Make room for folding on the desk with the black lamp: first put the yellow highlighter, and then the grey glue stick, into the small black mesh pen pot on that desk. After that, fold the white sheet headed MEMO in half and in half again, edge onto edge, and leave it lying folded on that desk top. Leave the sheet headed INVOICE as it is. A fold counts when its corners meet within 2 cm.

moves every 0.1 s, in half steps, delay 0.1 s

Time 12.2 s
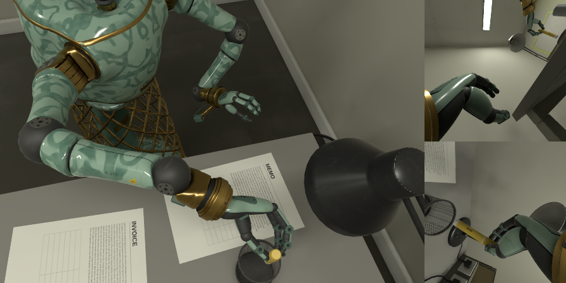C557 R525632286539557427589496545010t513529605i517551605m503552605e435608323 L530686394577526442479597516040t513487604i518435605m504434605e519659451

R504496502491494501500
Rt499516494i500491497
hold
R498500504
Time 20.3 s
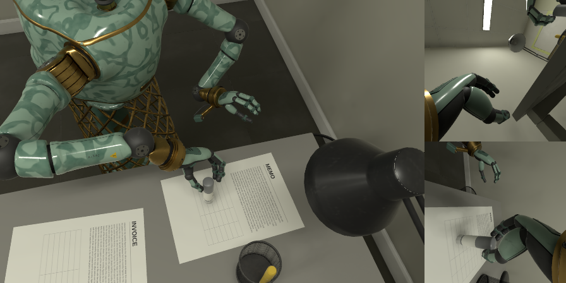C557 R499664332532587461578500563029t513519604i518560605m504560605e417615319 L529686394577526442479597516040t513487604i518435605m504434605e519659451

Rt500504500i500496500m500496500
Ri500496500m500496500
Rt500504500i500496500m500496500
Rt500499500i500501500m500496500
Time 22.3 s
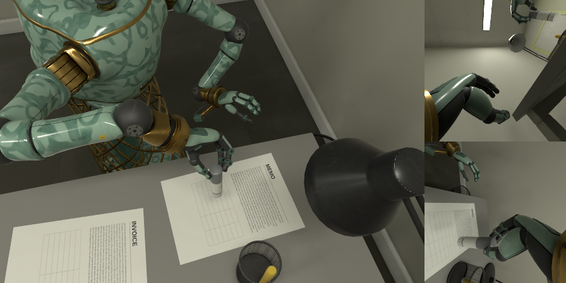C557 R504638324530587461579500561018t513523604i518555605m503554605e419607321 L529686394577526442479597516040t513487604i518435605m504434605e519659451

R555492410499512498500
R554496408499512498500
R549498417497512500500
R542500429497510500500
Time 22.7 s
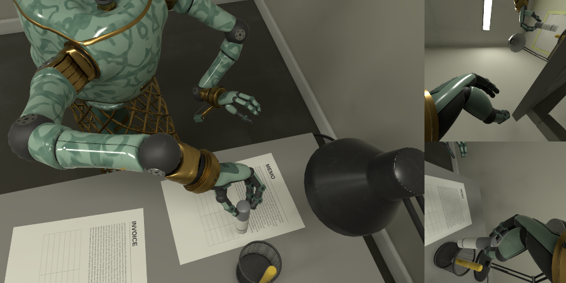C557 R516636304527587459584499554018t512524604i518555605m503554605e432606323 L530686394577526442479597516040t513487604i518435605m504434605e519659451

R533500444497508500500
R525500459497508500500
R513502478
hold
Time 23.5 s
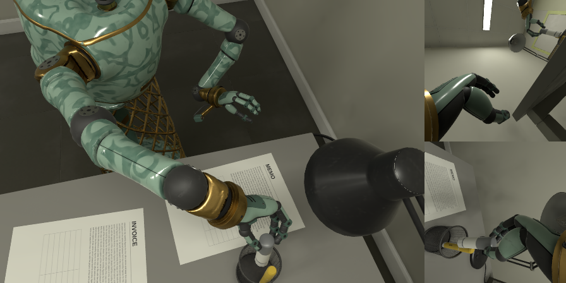C557 R523635291524587457587500549018t512524604i518555605m503554605e452609330 L529686394577526442479597516040t513487604i518435605m504434605e519659451

R498522501
R499540498i499491497m501496499
R497554500
R495562504
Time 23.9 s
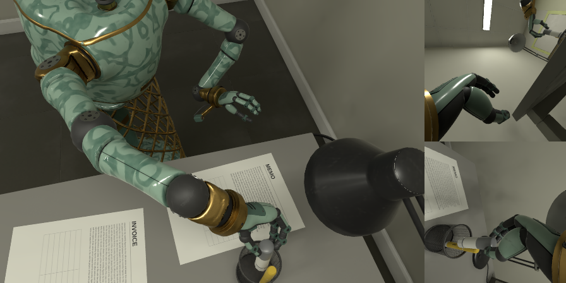C557 R524641290524587457587500549018t512524604i518555605m503555605e452612329 L530686394577526442479597516040t513487604i518435605m504434605e519659451

R494564505
R495562506e489536488
R498550507
R496538505
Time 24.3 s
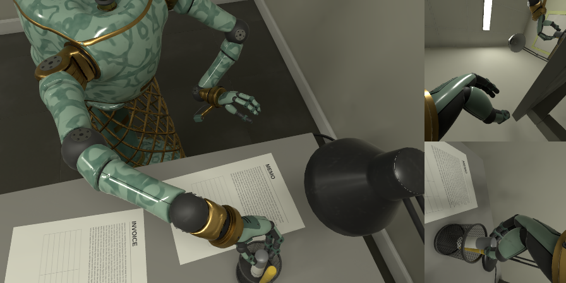C557 R523655290524587457587500549018t512524604i517555605m504554605e447617324 L529686394577526442479597516040t513487604i518435605m504434605e519659451

R496530505
R496524505
R496514505
hold
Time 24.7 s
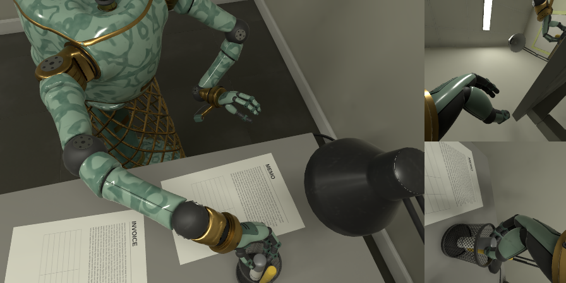C557 R523662290524587457587500549018t512524604i517555605m504554605e446621323 L530686394577526442479597516040t513487604i518435605m504434605e519659451

hold
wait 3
R496498508
hold
hold
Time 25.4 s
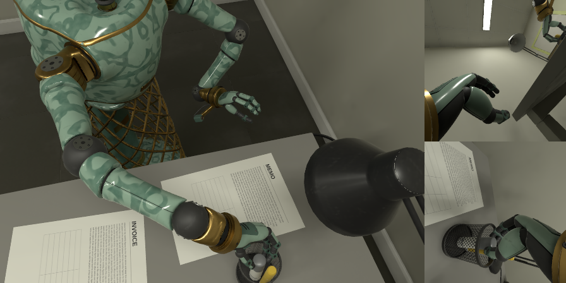C557 R523662290524587457587500549018t512524604i517555605m504554605e446621323 L530686394577526442479597516040t513487604i518435605m504434605e519659451

hold
Rt501506499i500496499m500498500
Rt500501500i500499500m500499500
Rt500498500i500501500m500501500
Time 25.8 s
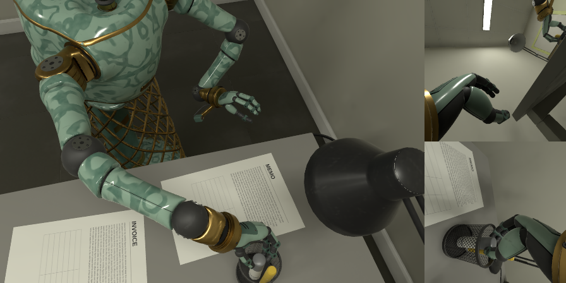C557 R523662290524587457587500549019t513523604i518555605m504555605e446621323 L530686394577526442479597516040t513487604i518435605m504434605e519659451

Rt500498500i500503500m500503500
R496498505t500497500i500504500m500504500
hold
Rm500502500
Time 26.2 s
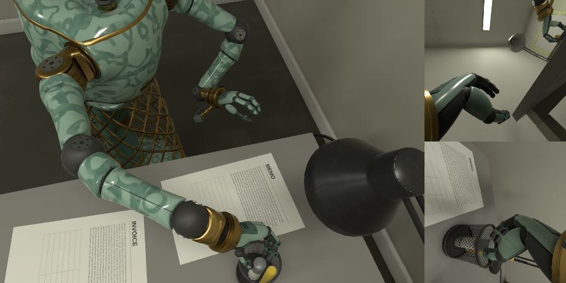C557 R523662290524587457587500549025t512520605i518559605m504558605e446621323 L530686394577526442479597516040t513487604i518435605m504434605e519659451

Rm500502500
hold
hold
hold
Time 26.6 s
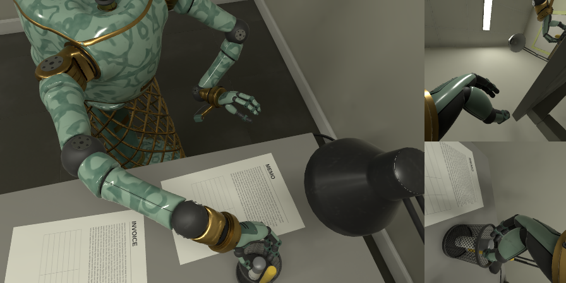C557 R523662290524587457587500549028t512519605i518560605m504560605e446621323 L530686394577526442479597516040t513487604i518435605m504434605e519659451

hold
R494476509
R492454516
R488444524
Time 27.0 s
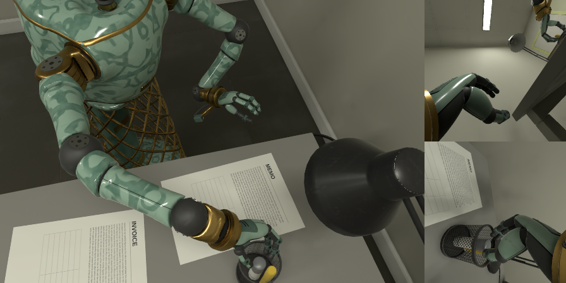C557 R523658291525587457587500549028t512519605i518560605m504560605e445620323 L530686394577526442479597516040t513487604i518435605m504434605e519659451

R485446533
R483460557
R472480577502502499500
R451506575507506500500e439486488
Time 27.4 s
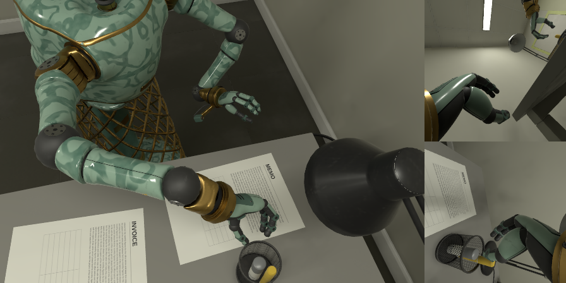C557 R520649300524587456587500549028t512519605i518560605m504560605e439612322 L530686394577526442479597516040t513487604i518435605m504434605e519659451

R432528562514510499500
R417542539522514499500
R411552518526518498500
R410556509527518500500
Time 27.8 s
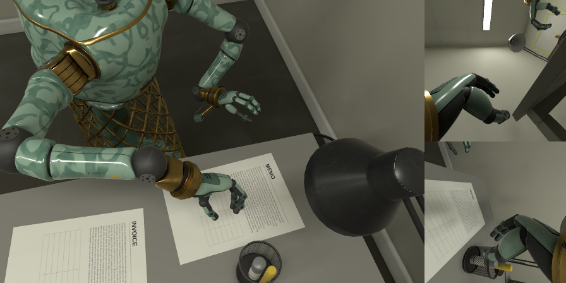C557 R505655311522591465591493540028t512519605i518560605m504560605e422611320 L529686394577526442479597516040t513487604i518435605m504434605e519659451

R409556507526518501500
R410554509526518501500
R410554509526518501500
R416550507523518501500
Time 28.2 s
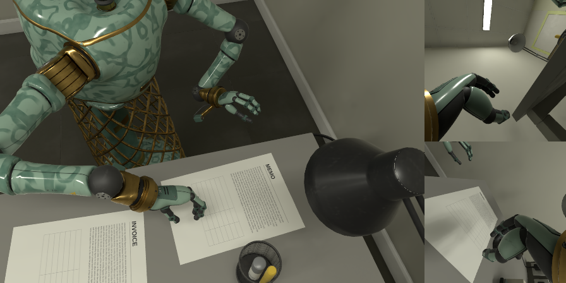C557 R485667313520596480596486525028t512519605i518560605m504560605e403622320 L529686394577526442479597516040t513487604i518435605m504434605e519659451

R423546507520516500500
R444534504516512501500
R465522503511506502500
R485510503
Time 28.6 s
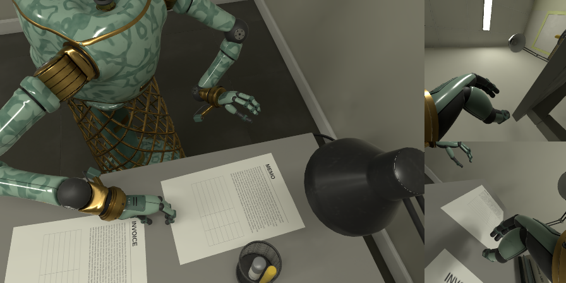C557 R471676315519598492598482513028t512519605i518560605m504560605e389635328 L529685394577526442479597516040t513487604i518435605m504434605e519659451

R495502504
hold
hold
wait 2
R500500500
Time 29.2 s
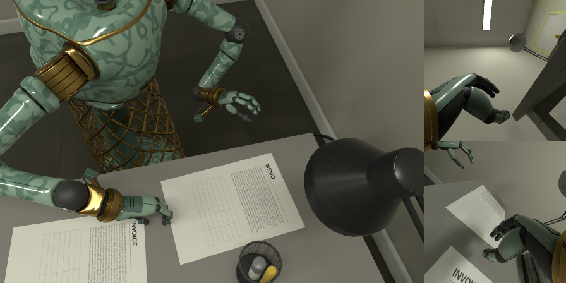C557 R470677315518598493598483512028t512519605i518560605m504560605e387637329 L529686394577526442479597516040t513487604i518435605m504434605e519659451

hold
R500500500
hold
hold
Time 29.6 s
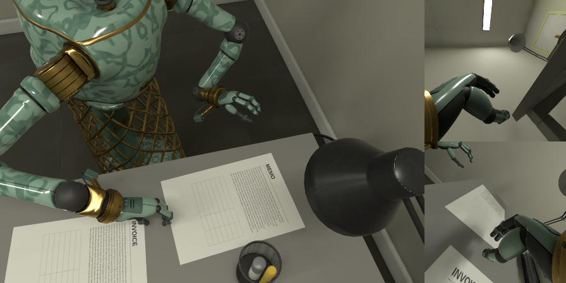C557 R470677314518598493598483512028t512519605i518560605m504560605e387636329 L529686394577526442479597516040t513487604i518435605m504434605e519659451

hold
Rt504501500i500504500
Rt524511498i501519500m500510502
Rt540529488i503538493m500529503
Rt540545474i504551479m500553492
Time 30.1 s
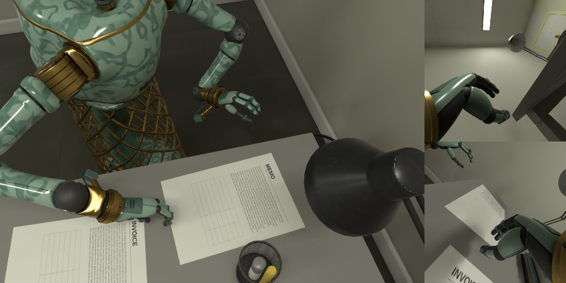C557 R470677314518598493598483512032t527524605i518571606m504566607e387636329 L529686394577526442479597516040t513487604i518435605m504434605e519659451

Rt518553464i503539480m500551483
Rt497544467i502520486m500538479
Rt487527480i501507494
Rt492509494i501504496m500508493
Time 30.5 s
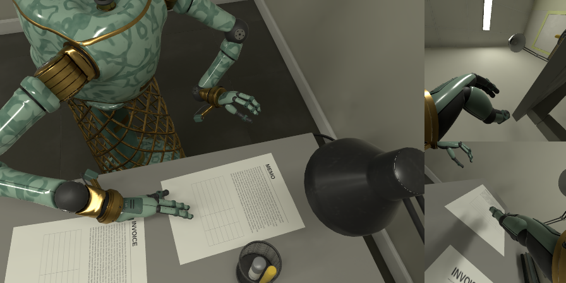C557 R470677314518598493598483512027t556580566i522616586m503624591e388636329 L529686394577526442479597516040t513487604i518435605m504434605e519659451

Rt493504499i500504496m500503497
R500510503i500501498m500502497 Lt500502500i500498500m500498500
R498530501i500501499m500502497
R500546500i500501499m500501499
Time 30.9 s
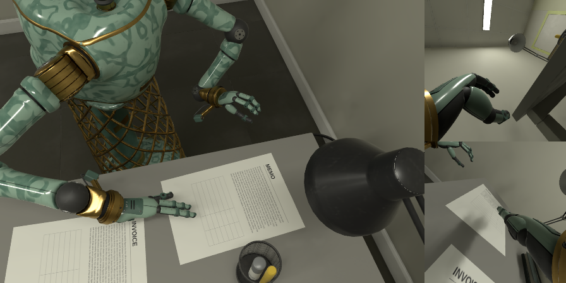C557 R470679314518598493598483512025t548587563i522620583m503629586e388636329 L529686394577526442479597516041t513488604i518434605m504433605e519659451

R500554500t501500500 Li500499500
R500554500t501500500m500499501
R498542501m500500499
R500530503m500500499
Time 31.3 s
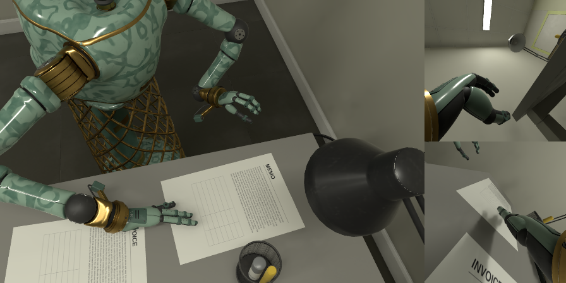C557 R470690314518598493598483513025t548587563i522621582m503629586e390635327 L529686394577526442479597516043t513488604i518433605m504432605e519659451

R500524503t499500500m501500500
R502516513500498500500m500500501
R507506530500494500500
R512502543498490501500m500497503 L495502494
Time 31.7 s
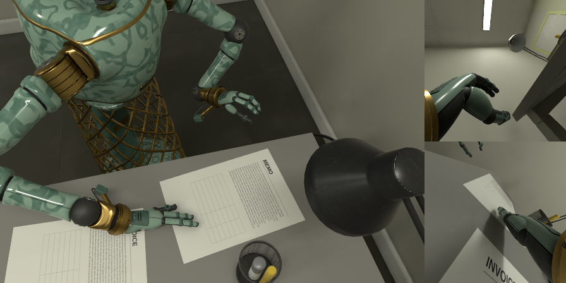C557 R471695315519598493597482513027t547587563i522622580m503631583e392633325 L529685394577526442479597516043t513489604i518433605m504432605e519659451

R516502553498486501500m501498502 L485504479e489516491
R515502551500486503500i501498501m501498503 L479504471e484524492
R512502543500490503500i502498501m501496504 L480504473e482524493
R508502531500494503500i502498501 L486502481e486516495
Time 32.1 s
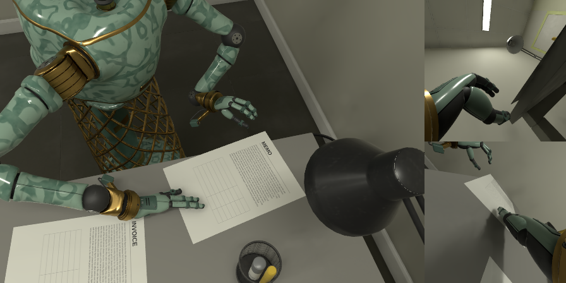C557 R474695325520598494596482522027t547587563i522622580m503631583e395631323 L526686389578526443479597516043t513489604i518433605m504432605e517662450

Ri502498501m501495505 L492502493
Ri502498500
R500502503500498503500m502496505
Ri502498499
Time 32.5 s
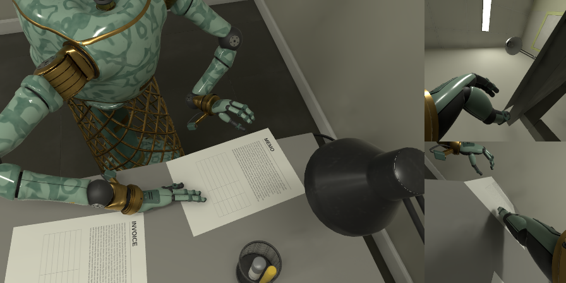C557 R475695328521598495595481523026t547587563i522621581m503630584e397630322 L525687387577526442479597516043t513489604i518433605m504432605e515664449

hold
Rm501495505
Ri500502499m501495506 Le498504507
Ri499503499 Le488516524
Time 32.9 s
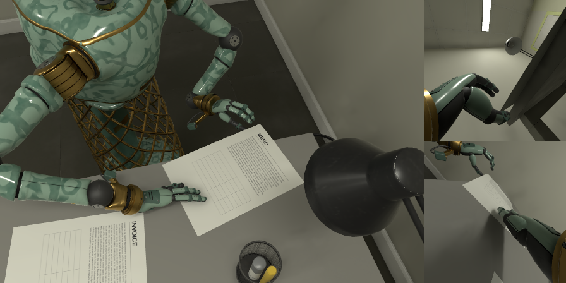C557 R475695328521598495595481524025t547587563i524619580m504630584e397630322 L525687387577526442479597516043t513489604i518433605m504432605e515664449

R497502502i499502500m501494506 L498500501e478526538
Ri499499503m501494507 Le472528543
Le468528541
Rm501493507 Le464528536
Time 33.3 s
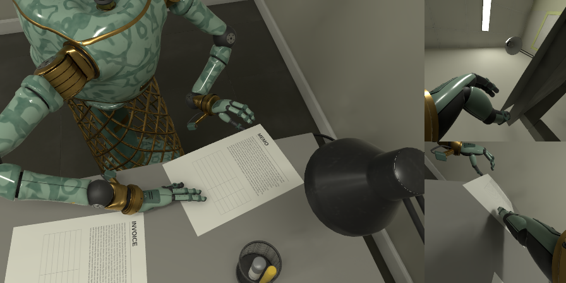C557 R475695328521598495595481524026t547587563i523622580m504630584e397630322 L525687387578526443479597516043t513489604i518433605m504432605e511669456

Ri499500500 Le462526533
Ri500501499m501493507 Le460524530
Le456524525
Le454524521
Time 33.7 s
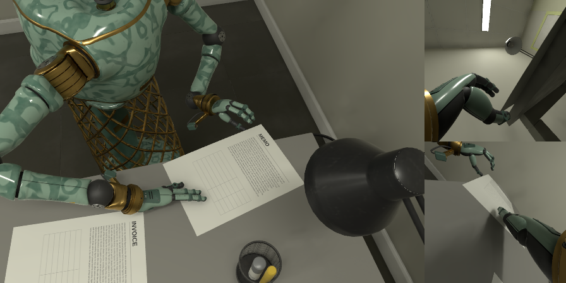C557 R475695328521598495595481524026t547587563i523622580m503629585e397630322 L525687387578526443479597516043t513489604i518433605m504432605e502674464

Rm501493508 Le451522518
L500498500t500496500i500504500m500504500e453520510
L505498496500492500500t500495500i500505500m500505500e465516493
Rm502492508 L512498489498486501500t500495500i500505500m500505500e481514474
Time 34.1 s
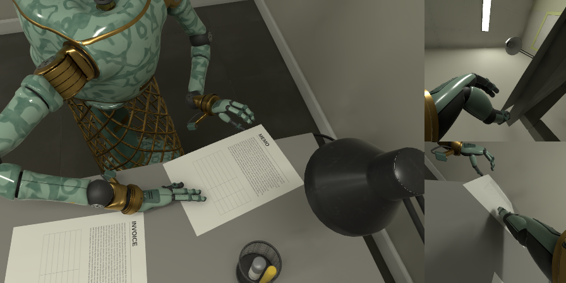C557 R475694328521598495595480524026t547587563i523622580m503630585e397630322 L525686387578526443479597516040t513487604i518434606m504434605e492679468

L524498482498490501500t500496500i500505500m500505500
L535500480500496500500t500496500i500506500m500505500
L536502478t500496500i500506500m500505500
Rm501492508 L531502482t500496500i500506500m500505500
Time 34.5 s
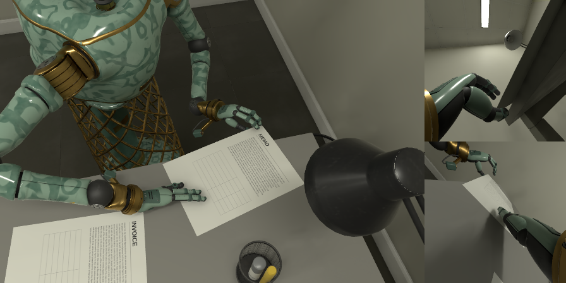C557 R475694328521598495595480524026t547587563i523622580m504629585e397630322 L531686383581526448478597514028t513482604i518441606m504441605e491681463

L517500490t500496500i500506500m500505500
Rm501491509 Lt500496500i500506500m500505500
L500500503t500496500i500506500m500505500
Lt500496500i500506500m500505500
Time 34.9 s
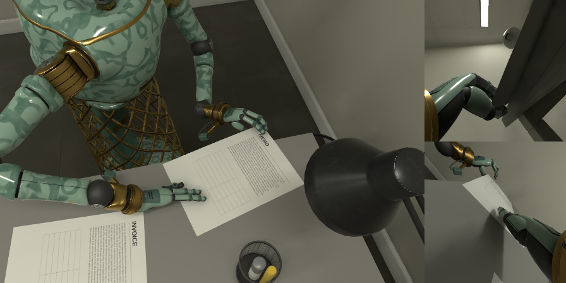C557 R475694328521598495595480524026t547587563i523622580m504629585e397630322 L534686380581526448478597514017t513478605i518448606m504447605e493680460

Lt500496500i500506500m500505500
Lt500495500i500507500m500505500
Lt500495500m500505500
L498500501499500498500t500495500i500504499m500505500
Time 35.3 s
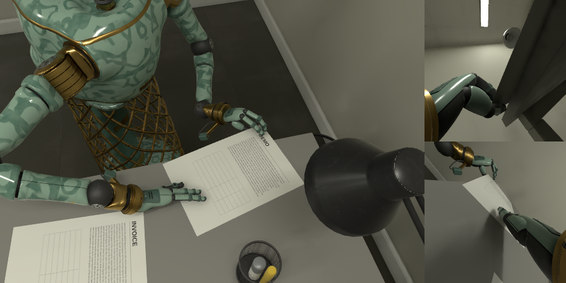C557 R475694328521598495595480524026t547587563i523622580m504629585e397630322 L534687380581526448478596514006t513473605i518455606m504453605e493680460

L498494501503500490500t500495500i500506498m500505500
L497484500509500481500t500495500m500505500
L497476500514500472500t500494500m500506500
L494468499519500461500t500493500
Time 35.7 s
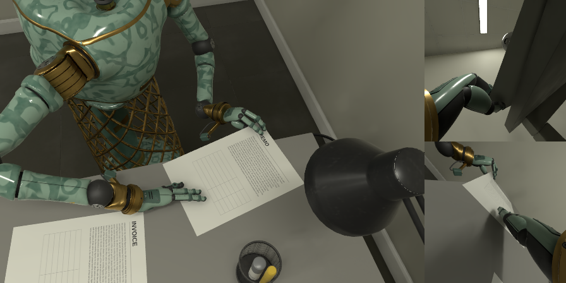C557 R475694328521598495595480524026t547587563i523622580m504629585e397630322 L534684380584520449488597519000t513469605i518458605m504458606e494680460

Rm501491510 L489462495523500453500t500495498i499502499m500502499e515492507
L485458493527500448500t500489497i499506498m500504498e517490510
Rm502490510 L482458493527502446500t501485495i498509497m500506497e523486511
Rm502491509 L479460491527502446500t501483494i498510496
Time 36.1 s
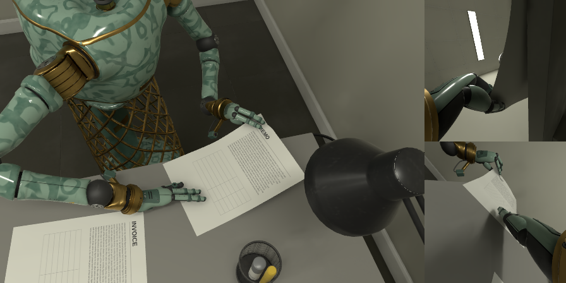C557 R475694328522597495595480524026t547587563i523622580m503629586e397630323 L531675379587498451522591536000t512469606i518458606m503460606e498678461

L475464489527502446500m501505497
Rm502491508 L472466486529502444500
L467468482529502444500
L461470481527502446500
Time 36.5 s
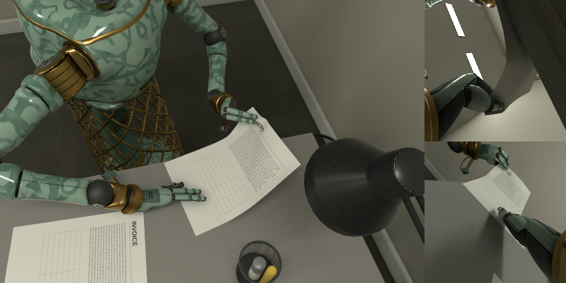C557 R475694328522597495595480524026t547587563i523622580m504629586e397630322 L525666376580473446556564552000t511468606i516458605m504461605e503674464

L459474481527502446500e513486508
L455478479527502446500
L453482477527502446500
L451486477529504444500
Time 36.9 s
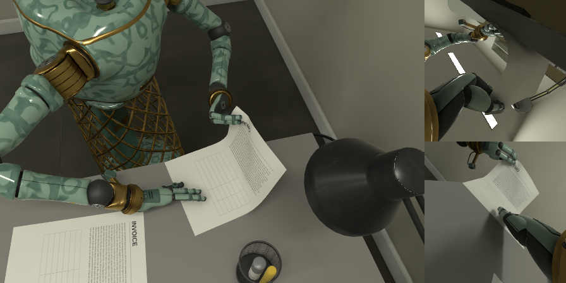C557 R475694328522598495595480524026t547587563i523622580m504629585e397630322 L515660370564455438576524561000t511468606i516458605m504461606e507671466

L449492475530506446500
L449496475529508449500
L451500477531510448500
Rm501491509 L453504477532514449500
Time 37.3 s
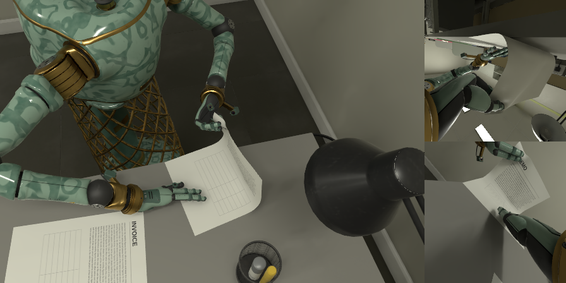C557 R475694328522598495595480524026t547587563i523622580m504629585e397630322 L504658364541448425579478558000t511468606i516458605m504461606e510668465

L453510477535516452500
L455514479539516454500
L457518479539516454500e529476462
L457520479539516454500e532468449
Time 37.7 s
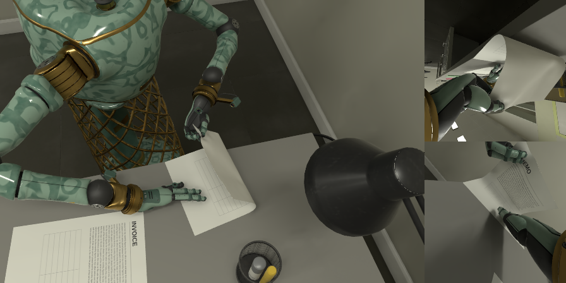C557 R475694328522598495595480524026t547587563i523622580m504629585e397630322 L493661359514460409569438537000t511468606i516458605m504461606e513665461

R497504500m501491510 L460524480541512455500
L461528481543512457500
L465534483544512458500
L472536486544510458500e505462419
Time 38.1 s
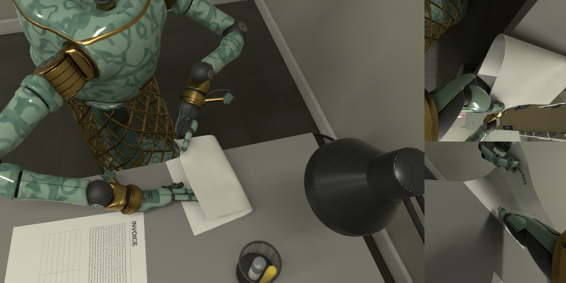C557 R475694328522597495595480524026t547587563i523622580m504629586e397630323 L484668354495488401545411508000t511468606i516458605m504461606e518659448

Rm501491508 L477534489540506460500e495468422
Rm501492508 L482534493537504466500e491468430
Rm501491509 L489532495528504474500e487476445
L490528497521502482500
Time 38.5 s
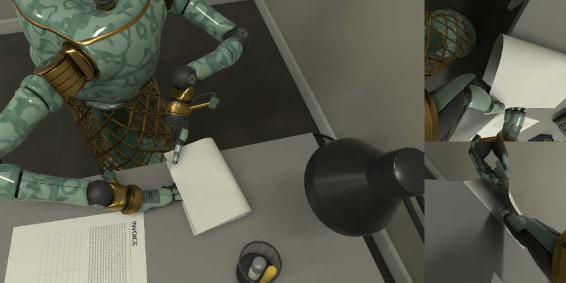C557 R475694328522597495595480524026t547587563i523622580m504629585e397630322 L479676351491519402518404480000t511468606i516458605m504460606e518651432

Rm500490509 L492528499512500489500
L496526501505500494500
L498516501
hold
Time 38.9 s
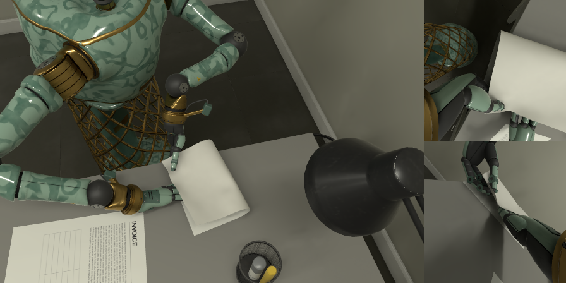C557 R475694328522597495595480524026t547587563i523622580m504629585e397630322 L478682350492527404510404472000t511468606i516458605m504461606e516650426

hold
hold
R485494489
R472484478
R452484468499500506500
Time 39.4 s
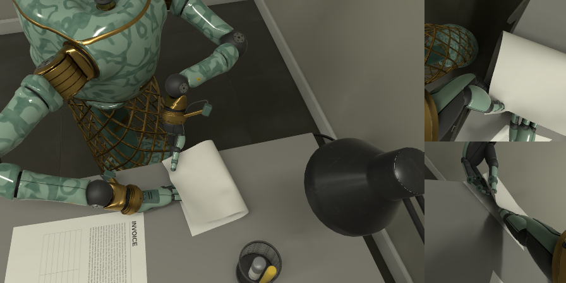C557 R474694327521598495595481524025t547587563i523622580m504627587e395631323 L478682350492528404510405472000t511469606i516458605m504461606e515650426

R438486459m500496504
R441474464m499498502
R456456473m499504496
R482438489500498503500m499507493 L500502503498500501500
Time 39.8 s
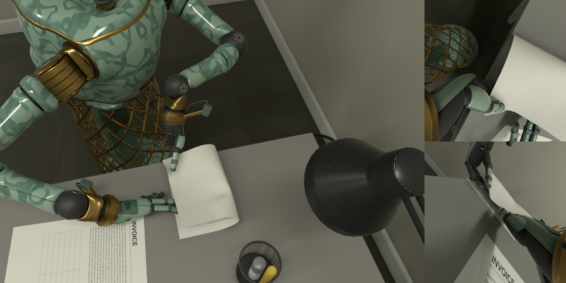C557 R463690319520598495595482524021t547587563i523622580m504620594e384640333 L478682350492528404510405471000t511469606i516458605m504462605e516650426

R509428506498494504500m500507493
R539446523495486506500
R560470535491478509500m500503498
R558486535491478509500
